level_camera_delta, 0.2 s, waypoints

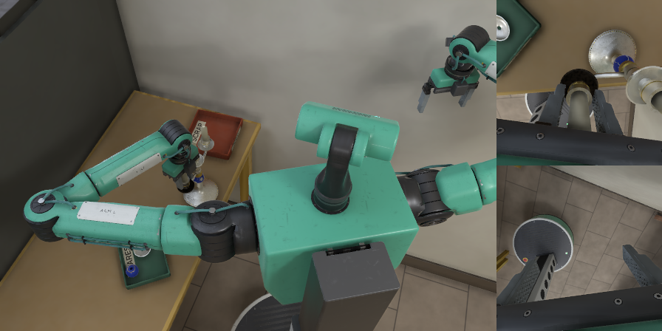R 521 976 919, 0 100 0, 98 0 17, 110. L -206 1210 835, 0 100 0, 58 0 82, 36. Base. Camera 2207, -1 81 59, 100 1 0

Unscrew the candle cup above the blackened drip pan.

R500500500 L500500500500556500500 B500500500
